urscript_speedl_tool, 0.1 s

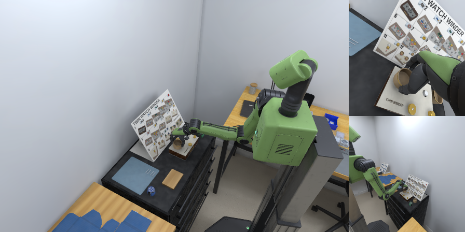R 40 1175 1092, 1 100 0, -83 1 56, 51, tips 15 12 124, 24 79 125, 6 78 126, -10 42 56. Base. Camera 2147, 1 66 76, 100 -2 0

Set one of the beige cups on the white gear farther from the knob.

speedl(in_tool([0.001, 0.001, 0.023, 0.00, 0.00, 0.00]), a=5)
rq_move(158)
set_thumb([0.000, 0.000, 0.000])
set_index([0.000, 0.000, 0.000])
set_middle([0.000, 0.000, 0.000])
set_ring([0.000, 0.000, 0.000])
set_base([0.000, 0.000, 0.00])
